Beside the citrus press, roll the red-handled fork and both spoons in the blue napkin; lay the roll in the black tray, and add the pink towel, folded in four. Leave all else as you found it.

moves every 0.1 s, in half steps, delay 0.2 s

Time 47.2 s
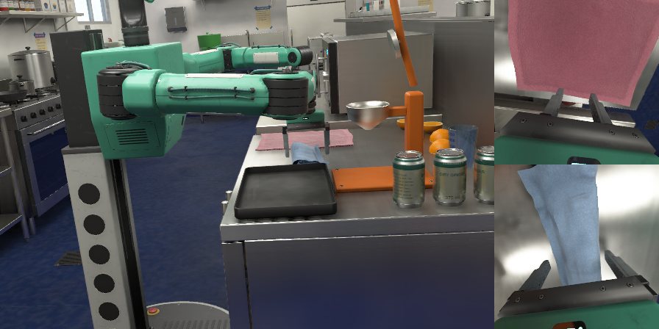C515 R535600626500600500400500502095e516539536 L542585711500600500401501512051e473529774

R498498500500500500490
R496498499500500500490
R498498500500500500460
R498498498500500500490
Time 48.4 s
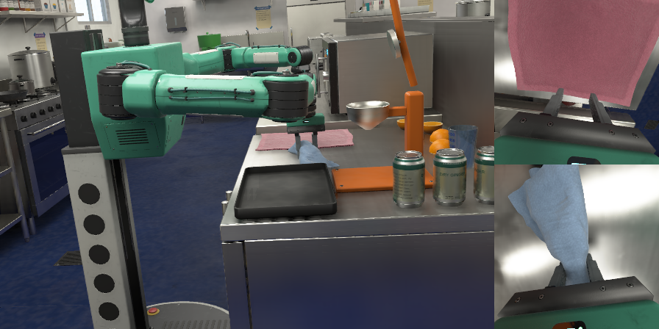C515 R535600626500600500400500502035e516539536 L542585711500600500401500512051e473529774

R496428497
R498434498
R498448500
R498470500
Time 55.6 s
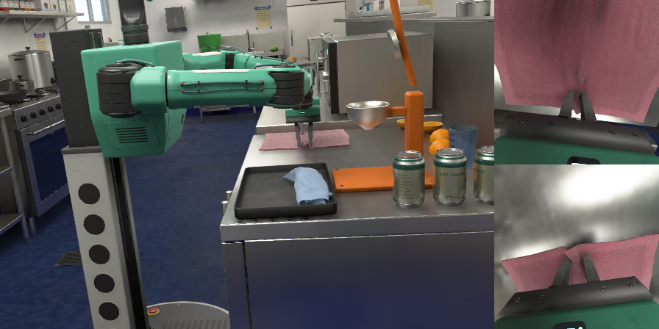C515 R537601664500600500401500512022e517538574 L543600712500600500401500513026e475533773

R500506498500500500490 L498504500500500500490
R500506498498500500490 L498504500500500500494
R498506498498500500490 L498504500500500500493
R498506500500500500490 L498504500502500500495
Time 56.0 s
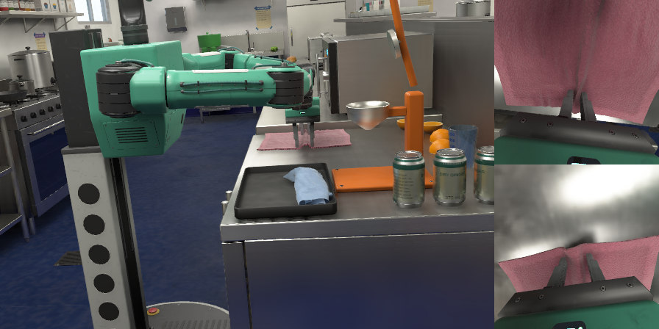C515 R538601664500600500401500512028e517538574 L543600712501600500401501513004e474533773

R498506498500500500490
R498504498500500500490 L498502500
R498498498500500500491 L498496500
R498492498500500500493 L498488500
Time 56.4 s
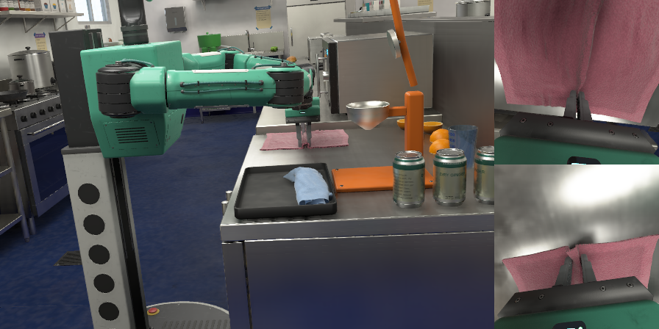C515 R537601664500600500401500512014e517538574 L543600712501600500401501513004e475533773

R498486498500500500494 L498482500
R496482497 L498480500
R496486497 L496486497
hold
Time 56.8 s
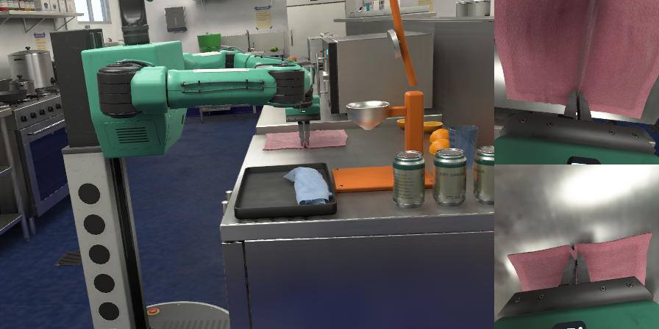C515 R538598664500600500401500512005e518537573 L544598712500600500401500513004e474533773

hold
R498498498500500500490
hold
hold
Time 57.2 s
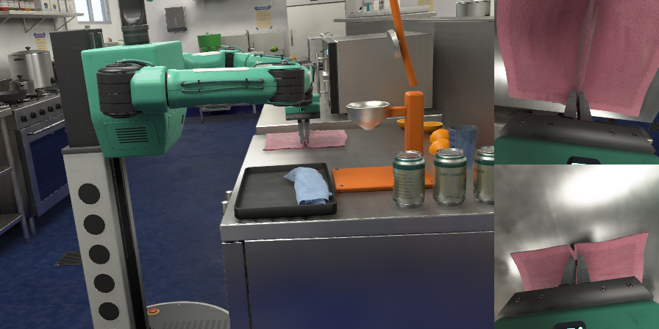C515 R538598664500600500401500512004e518537573 L543597712500600500401500513004e474532773

hold
hold
L498498500
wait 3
R496476497 L498476498
R497452495 L498452498
R502426492 L501426494
R507412487 L504412489
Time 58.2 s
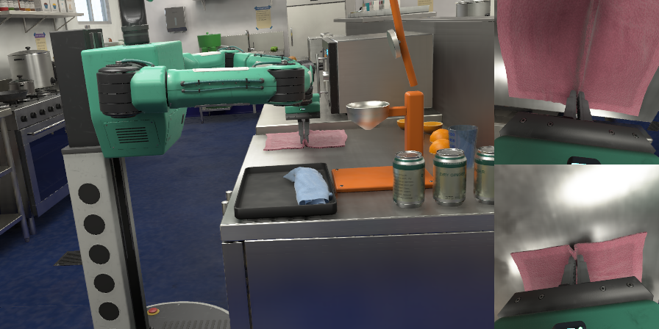C515 R537596664500600500401500512004e518536573 L543596712500600500401500513004e474532773

R522410470 L520410471500498500500
R539416449 L536416450e556468466
R557430430500498500500 L551430429500498500500
R565440419 L559438418502496500500
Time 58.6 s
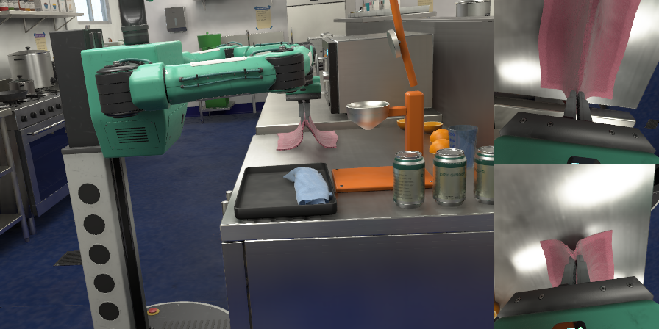C515 R541577660500600500401500512004e518525568 L547577708501600499401501512004e480526770

R568448414498496500500 L562446413
R568450416 L562450413500496500500
R563458419500496500500 L560458416498496498500e570474424
R556472424501498496500 L550474424499496496500
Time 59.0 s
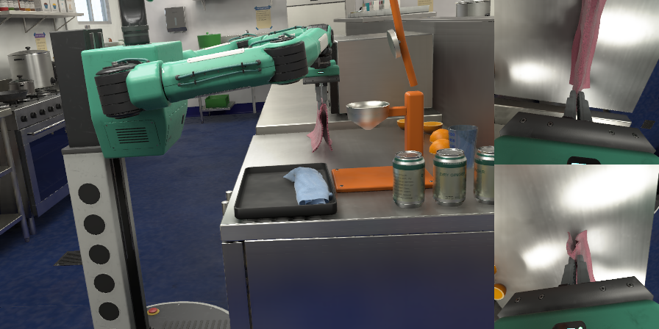C515 R555565643500600500400500509004e518519557 L560565691500600500401500510004e498521755

R531510447498498487500 L525512448498498487500
R503546476498498479500 L499548475498500479500
R476566497497498475500 L476568499497500475500
R465564503497500473500 L462566505497500475500
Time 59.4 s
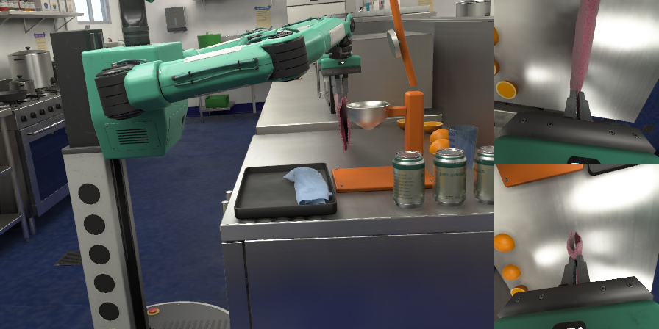C515 R565564630505600500400505508004e517520548 L568563677506600500400506508004e504520749

R453562503499500473500 L451562502497500475500
R443560501499500473500 L443558501497500473500e456526544
R438552502499500475500 L438552502499500475500e457520540
R438548504498500477500 L438546504498500477500
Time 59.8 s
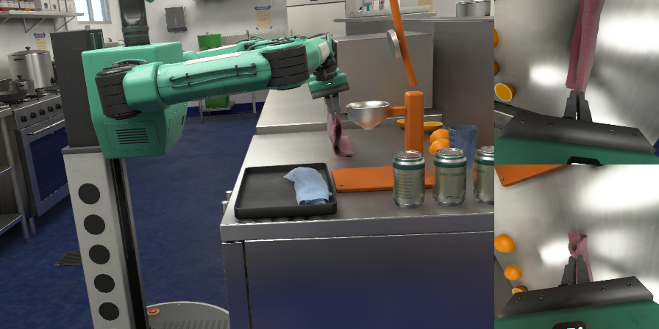C515 R557578630524597498403524507004e517524542 L560578678524597498403524508003e495527758

R440544504498500479500 L440542504498500479500
R444538503500500482500 L442536503497500483500
R442536503499500484500 L442536503499500484500
R442534503499500484500 L444534503499500484500
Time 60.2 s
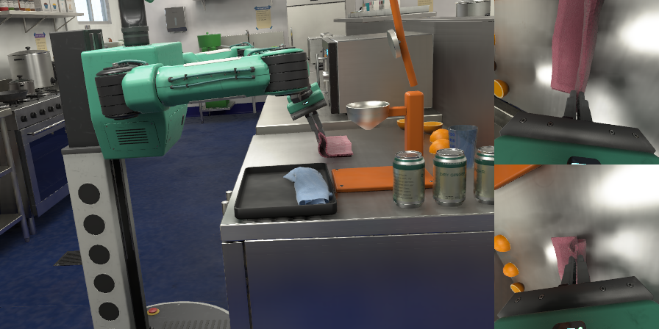C515 R544588631539592497408539507004e517527541 L548588679539592497408539507003e487531765

R449530502499500485500 L451528502499500485500
R461522500498500489524 L461520502498500489524
R478512500499500494500 L478512500499500494500
L490504498
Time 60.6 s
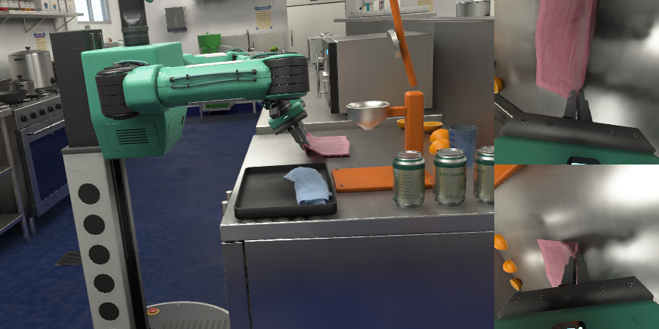C515 R534595632548588496413548507004e517530544 L537594680548587496413549507003e481536769

hold
hold
hold
R480486500502500511500 L480488500502500511500
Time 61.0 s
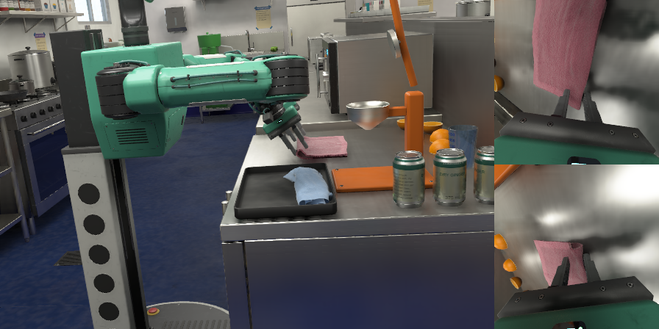C515 R532596632550587496414550506028e518530545 L536596680550587496414550507027e480536770

R467474502502498523510 L463476501502498523510
R488460500499486535500 L465462499502486533500
R522454500498472540511 L476454497500474539508
R551456500498462540500e495494483 L485454491498462540500e542468472
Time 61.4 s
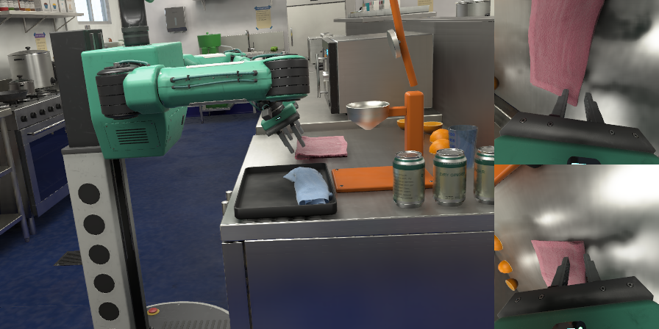C515 R528593633540592497409540505038e517529543 L531593681540591497409541506037e481533769

R564464505497454534504e500498498 L491462486497454536504e544474466
R567480511495446524500 L487478481497446526500e541484467
R565494519495440515504 L484494476496440518504
R560502526496438509500 L485502471494438511500
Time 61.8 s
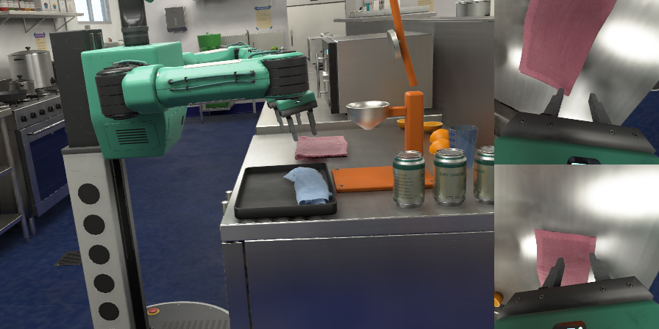C515 R539585634514599503404514477050e517528542 L529584679515599503404515477049e489528763

R555504529496438507504 L489506463493438507504
R549506532498438508500 L494506458491438504500
R544506535500436510504 L503506456490438500504
R535506538502438513500 L511504455489440496500e525504476
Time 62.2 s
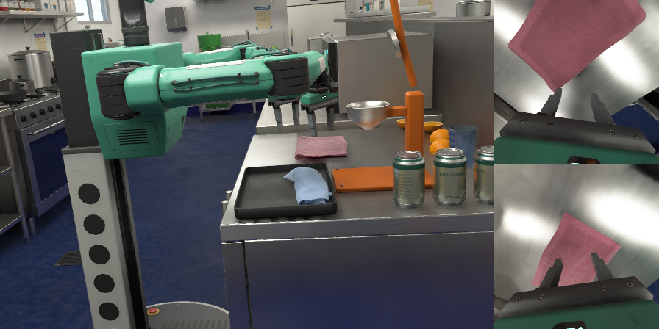C515 R552586640503600504423505437058e518530552 L526585672506600503423506437057e496529758

R527506540503438515504 L515504454486440489504e523506476
R517506536505440517500 L523504456487442483500e523508476
R512506533506442520500 L529506459489442482500e526510475
R507502528504448519500 L530504463491448482500e528508471
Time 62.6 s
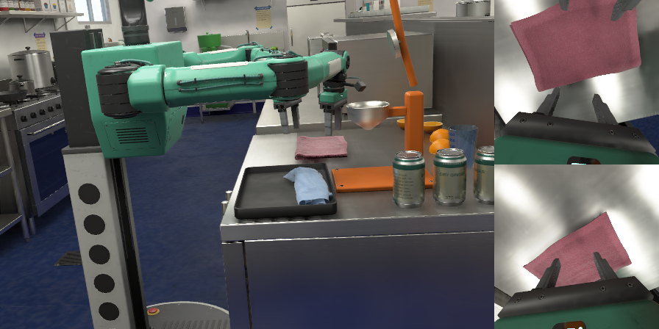C515 R560587648490599505458500409066e518533567 L529587663511599497458502409065e501530753

R504502521503458515500 L526502471493458484500e524506474
R500500512502476509500 L514500482496476489500
R498500502502490502503 L503498495499492496503
hold
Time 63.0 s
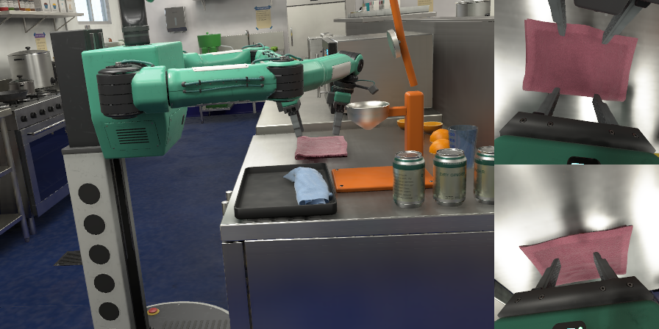C515 R562588653477597502488500401066e517534579 L535588657523597498488500401065e505531749

hold
hold
hold
hold
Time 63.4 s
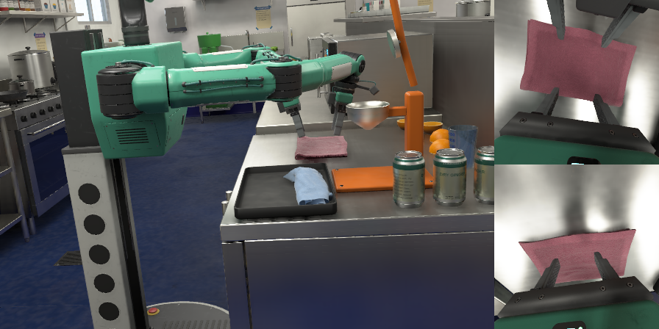C515 R562588654476597502493500400069e516535580 L536588656524597498492500400068e505531748

hold
R506510491500512500500 L508512500500510498500
R511526486500522502500 L518526504500520498500
R511540486500520502500 L516540503500518498500
R505542493500510500500 L510542502500512500500
R499536496 L502538498
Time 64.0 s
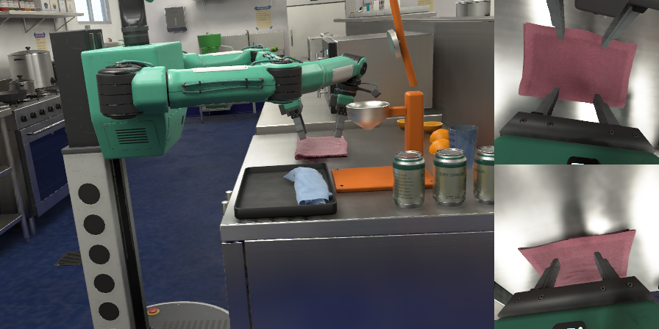C515 R564592652475597504483500401069e517537579 L538592657525597496483500401068e504534749

R496526497500502498460 L500526498500502498460
R498516498500500500460 L496516497500500498460
R498508498500500500490 L496506499500500500490
R498508500500500500490 L498506500500500500490
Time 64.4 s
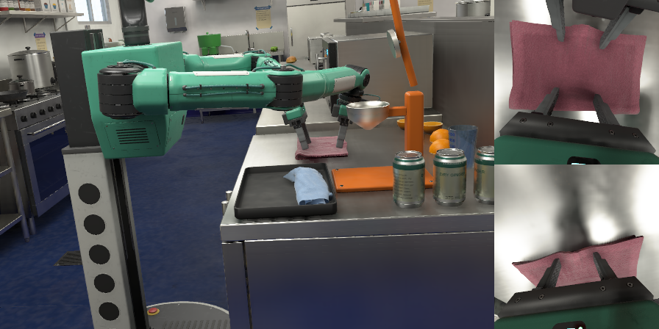C515 R564599652476597505480500402043e516540579 L539599657525597495479500402051e504537749

R498506498500500500490 L500504500500498500490
R498506498500500500490 L498504500500498502490
R496506497500500500490 L498504500500500502490
R496506497500500500490 L498504500500500500490
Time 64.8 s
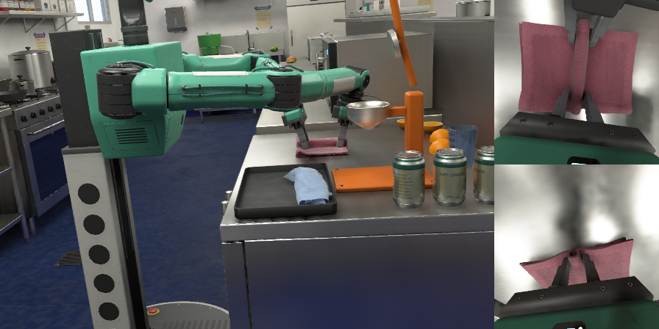C515 R564599652475597505480500402027e516541580 L539599657526597495480500402023e504538749

R498506498500500500491 L498504498500500500490
R498506498500500500492 L498504500500500500491
R498504500502500500494 L498502500500500502493
R498494500502500500495 L498490500502500502495
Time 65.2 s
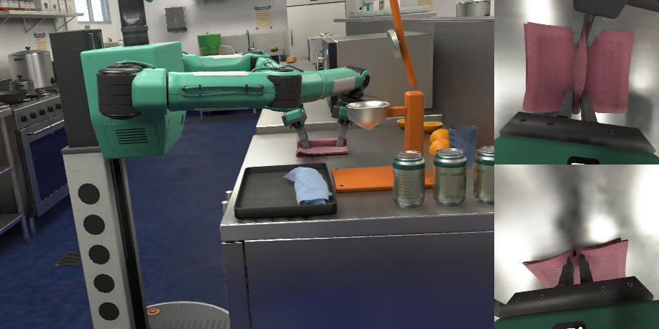C515 R564599652475597505480500402011e516541580 L539599657526597495480500402014e504538750

R498482498500500500500 L498480500502500500495
R496482497 L496482497
hold
hold
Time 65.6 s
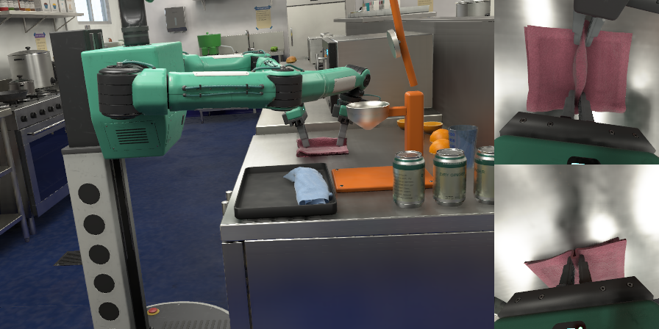C515 R564597652475597505480500402009e516539579 L539597657525597495480500402008e504537750

L498496500
Le500494502
hold
hold
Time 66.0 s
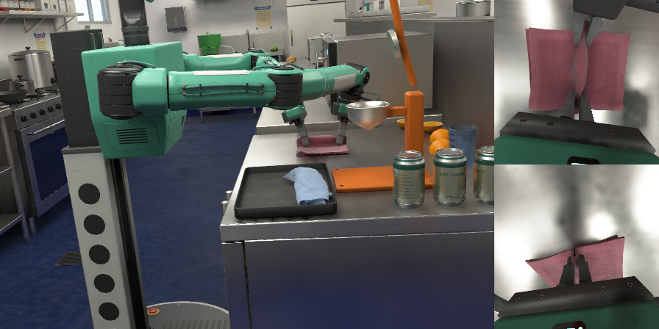C515 R564597652475597505480500402009e517539579 L539596657525597495480500402008e504536750

hold
hold
R498474498 L498480498
R496450497 L496460497
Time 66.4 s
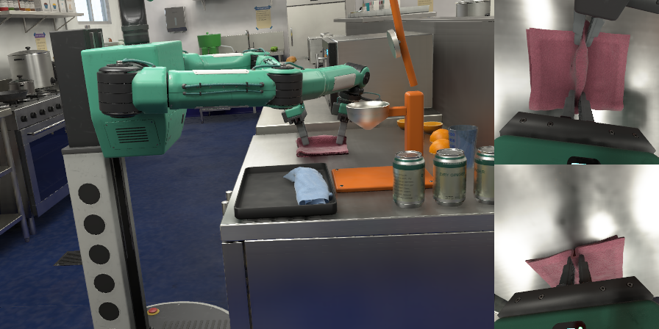C515 R564597652475597505480500402009e516539579 L539596657525597495480500402008e504536750

R491424492 L493436496
R481410484500504500500 L489420494500502500500
R464406466502520500500 L478410487500514500500e501458496
R445416450502534502500 L464412478500530498500e498454498
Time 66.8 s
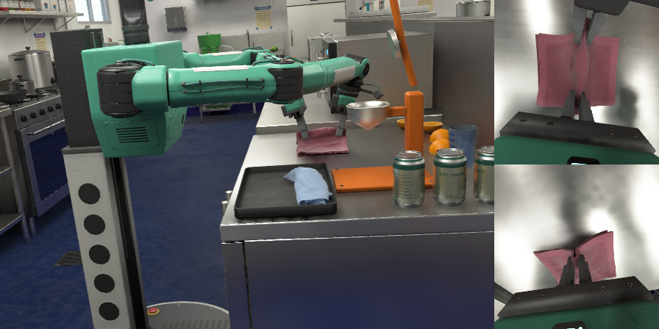C515 R563586651475597505480500402009e517532575 L539587657525597495480500402008e504531750

R435426438502542502500 L449418467500542498500
R429436435501544504500 L439428459500548498500
R427448428501544504500 L435442446500552498500
R424462420501544504500 L434458434500556500500
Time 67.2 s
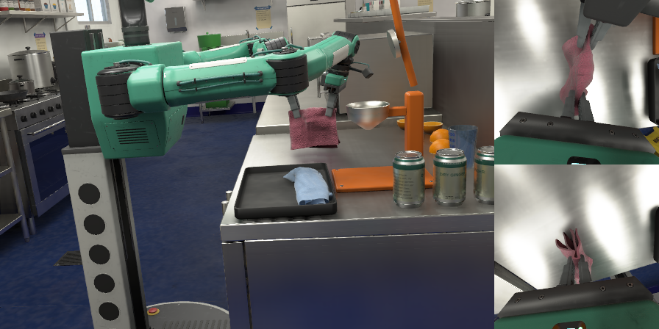C515 R552569641478597511457501410008e518526552 L531569652524596489458500409008e504522749

R428478412502542502500 L435476420502556500500
R429490408502542502500 L440490411500554500500
R429498406500542502500 L446498405500550500500e549492420
R431500405500542502500 L452498405500548500500
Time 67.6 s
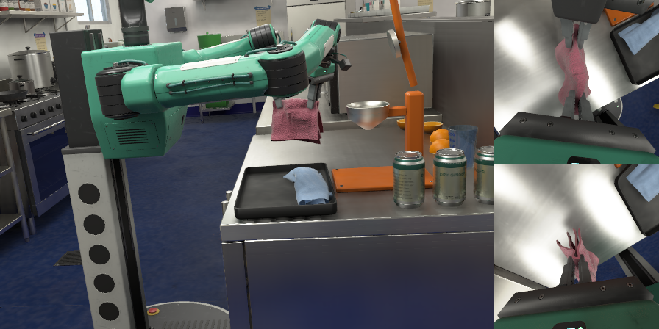C515 R537562624481596518432501426008e513526527 L517562638519596481427501432008e512519738

R436500403500540502500 L458498404500544500500
R438500402502538502500 L463500401500542500500
R440500400502536502500e424500393 L469500400498538500500
R443500399500536502500 L471500400498538500500
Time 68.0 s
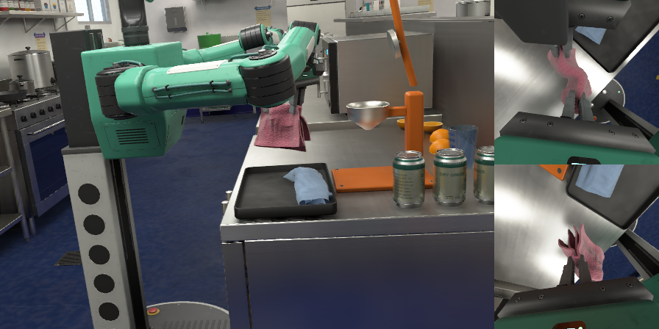C515 R524562604487596523414501449008e501526503 L508562617511596476409500459008e521518718

R445498397500536500500 L475500401498534502500
R449500398500536502500 L481500402500528502500e518506402
R456500395499532504500 L485500401499524504500e511504402
R458502392499528504500 L487502400499522504500e506506399
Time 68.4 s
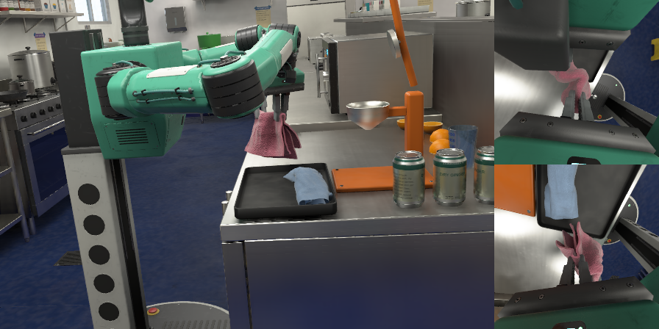C515 R513562586492596526405501469008e486526486 L503562599505596474402500481008e526518701

R463502391499526504500 L489504402497522504500e501510404
R467502391499526506500 L488506408497522504500
R470504394499524506500 L490516427499516506500
R471510400499522506500 L494530448498510508500
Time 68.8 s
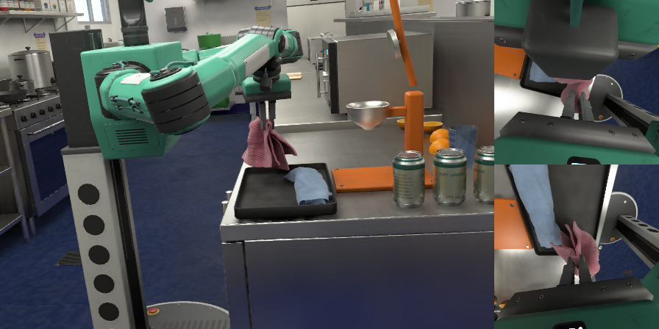C515 R504563560496596527400498492008e455529467 L501563575496596474400496499008e527520676

R478526424498516508500 L496544469498506510500
R487542451498510512500 L499550484500504510500
R497554473497504514500 L508552491501502515500
R505558485499502514500 L520550494500500520500
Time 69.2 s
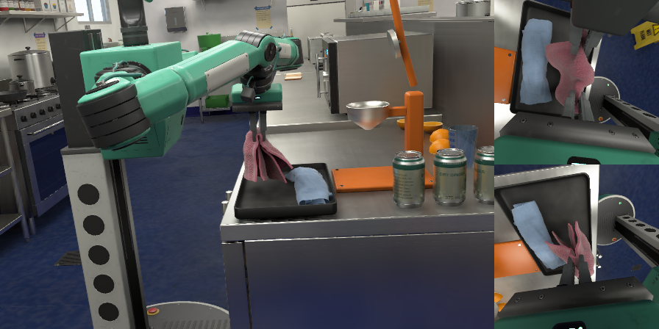C515 R499567541495596528400493505008e437531461 L500571564489596474401490506008e527527668

R518558493500502520500e535510507 L527548497499500524500
R531556496500502529500e560512514 L533544498501500527500
R539548500500500529500e570514518 L536538501502500523500
R539544500502500523500 L535536501501500515500
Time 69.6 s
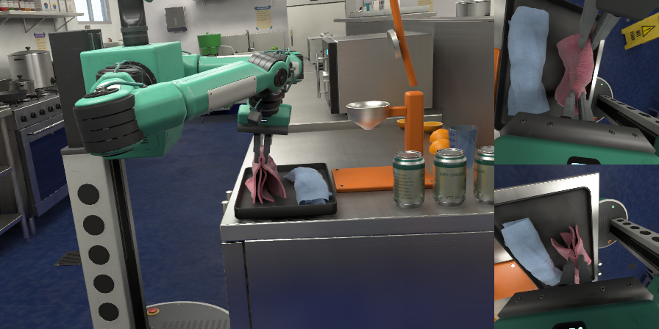C515 R501579538483594528402480506008e443533463 L504581562475593475403476506008e527539669

R537540499501500515500 L531534500500500508500
R535538501500502508500 L529530500
R531534500499500504500 L527528499499500504500
R526528501499500504526 L522522500499500504526
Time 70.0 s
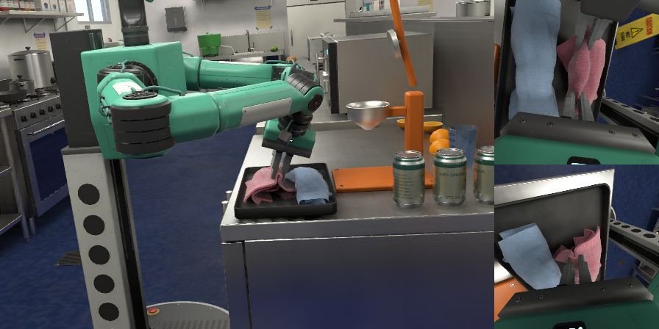C515 R510589537469591529406466505008e454537466 L512589562466591475406466506008e526545668

R516514501 L514514501
hold
hold
R498498502
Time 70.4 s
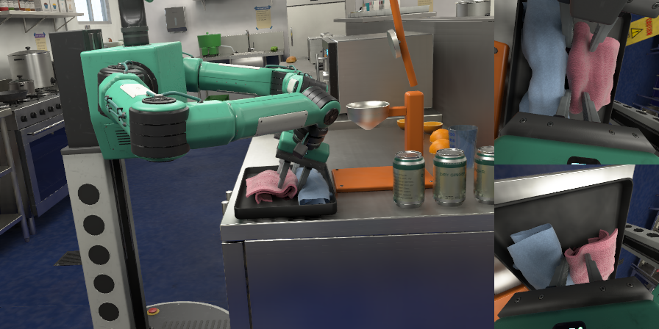C515 R515594537467590529407464505034e457539468 L516594562464590475407464506034e525548668

hold
hold
hold
hold
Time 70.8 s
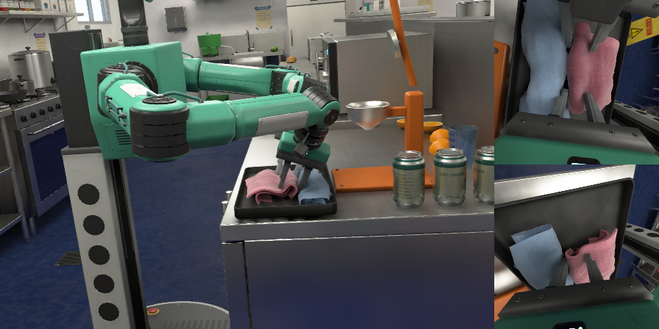C515 R515594537467590529407464506034e457539468 L516594562464590475407464506034e525548668

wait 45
R499496506 L497498504
hold
hold
hold
R506480501499500496500 L505480503501500496500e503478496
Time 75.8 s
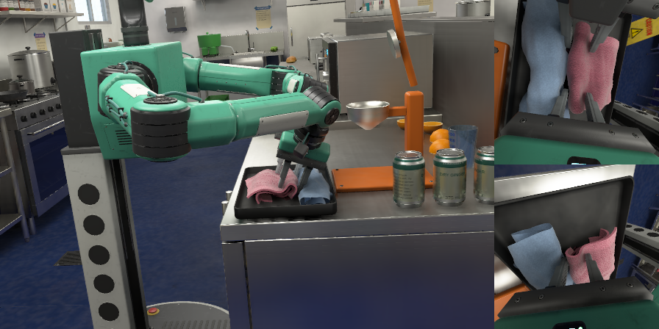C515 R515594537467590529407464506034e458539468 L516594562464590475407464506034e525548668

R513460498496500491506 L513460505502502490506
R513442498495498487500 L513442507503502484500
R504438499496498481514 L503440507502502480516
R480456500495500473500 L478456506500500471500
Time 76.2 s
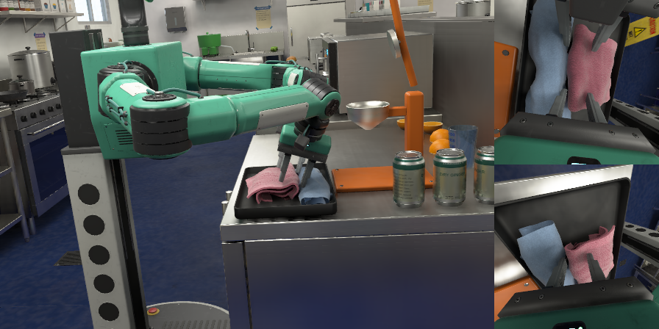C515 R517589537471592527405468506040e458537468 L518588562468592476405468506040e526544668

R455478501497500465506 L456480505498500467506
R448508504498500469500 L450508506498500469500
R460530504499500475500 L460530504498500477500
R479548504499500485500 L477548504499500485500
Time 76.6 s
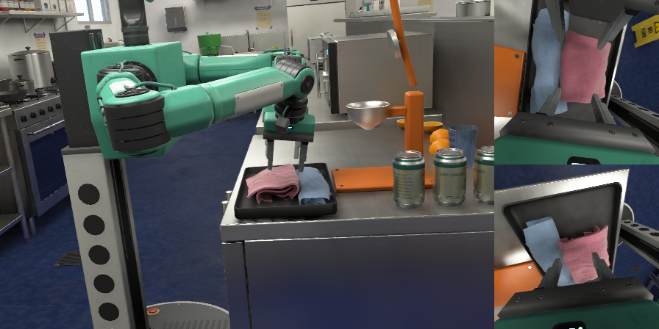C515 R510582537493597525401491506060e445534463 L512582563490597476401491506060e527532668

R491552502500500492500 L489554504500500492500e499514496
R495550503501500496500 L493550503499500496500
R493540503501500496500 L493540503501500496500
R494522501 L495522503
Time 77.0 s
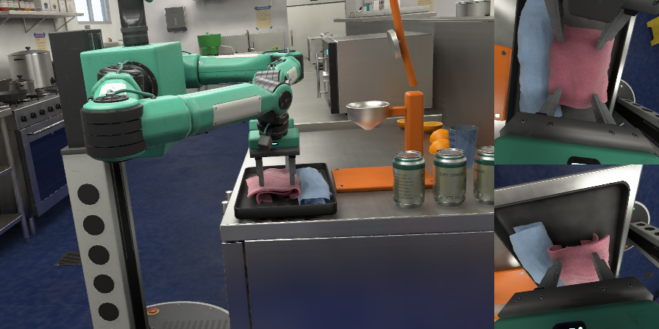C515 R508593537500597524400499506060e439536462 L509593563498597476400499506060e527535668

hold
L500502502
hold
L498500502
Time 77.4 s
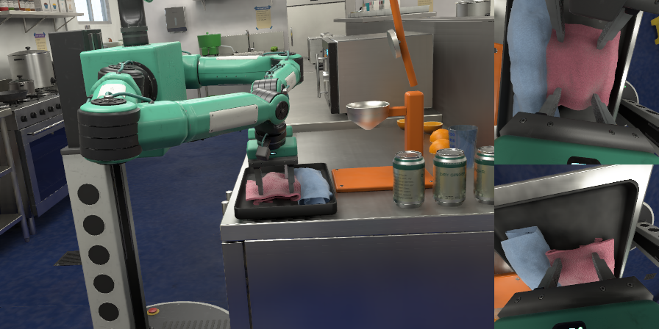C515 R507596537502597525400501506060e438537462 L508596563499597476400500506060e527536667

R498494502 L497486504
R498480500498500502500 L499466504
R498460500e508486502 L501440506502500500500
R498442500496500499500 L500418510502500500507
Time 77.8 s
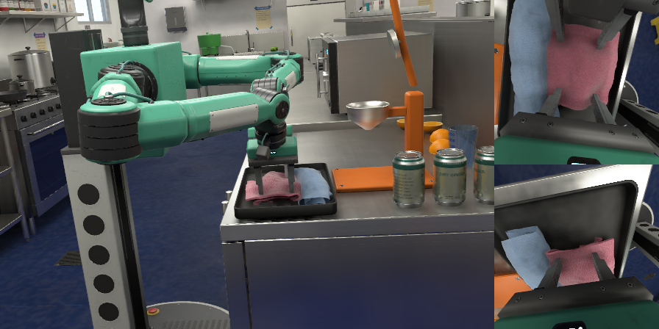C515 R507594537502597524400500506060e438536462 L508593564499597476400500506060e527535667

R498428500 L500410533506500499500
R498424500496500501513 L505414558513500498513
R499420494489500502500 L508424581516502499500e501442545
R500416488481502502523 L513434600518502500509e500444561
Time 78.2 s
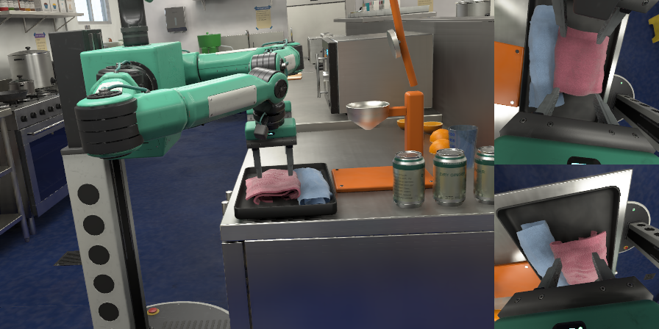C515 R507581536502598522400500506062e438533462 L509576570499598481400501506077e527525671

R501418486475502501500 L513440609521502498500
R501424486475502501505 L511444606521500498503
R501440486479502502500 L509454586516500499500
R498458489485502501500 L504468562512500500500
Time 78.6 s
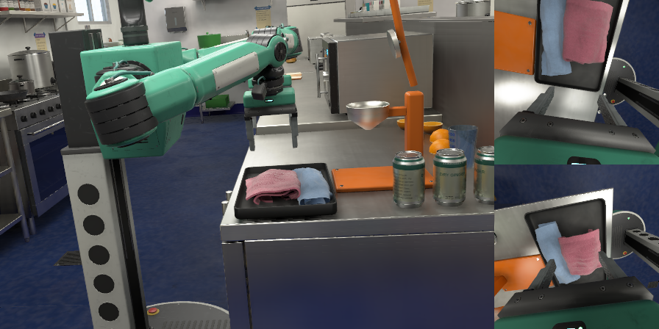C515 R508564533501600507400500507090e445528463 L512563591500600494400501508089e527514685

R497478495492500500500 L502482533
R498490500 L499492514
hold
hold
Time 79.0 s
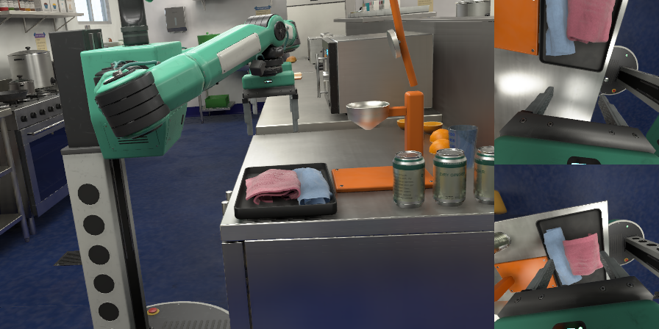C515 R508559531500600500400500508090e448527464 L512558599500600500400500508089e526511690

hold
L498500502
R498498502
L498500502
L498500502
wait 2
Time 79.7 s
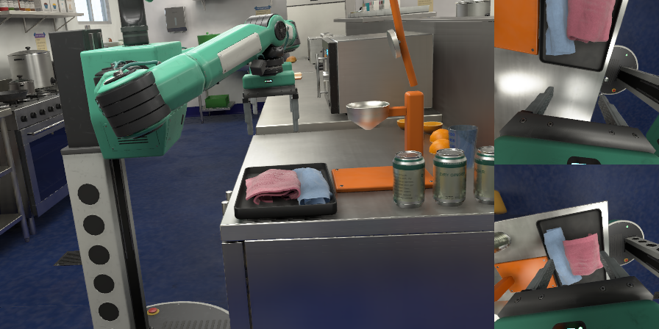C515 R508559531500600500400500508090e448527464 L512558599500600500400500508089e526511690

R495504487506500499500
R490514469515500499500
R483524444525500499500
R480530427533500498500
R478538414537500497500
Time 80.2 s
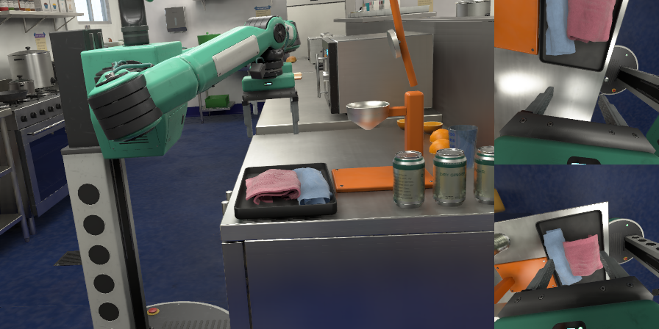C515 R507561527501600507400500507090e437529461 L513559599500600500400500508089e526511690

R476544414540500496500
R477554422542500496500
R476564434542500496500
R480574449539500498500e448500504
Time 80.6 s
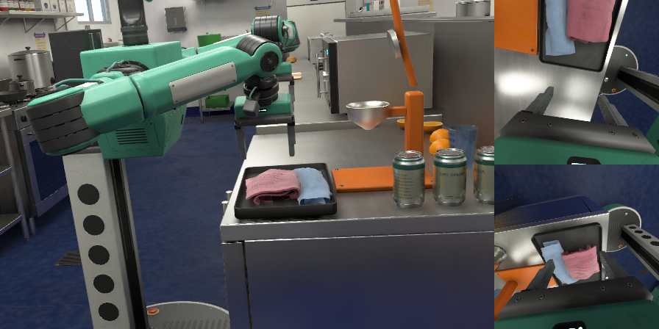C515 R502570509503594535400500508090e412530460 L512558599500600500400500508089e526511690

R482580460535500497500e471502502
R482582470533500496500e488504500
R481578474533500496500e500502498
R485560481525500497500e511504498
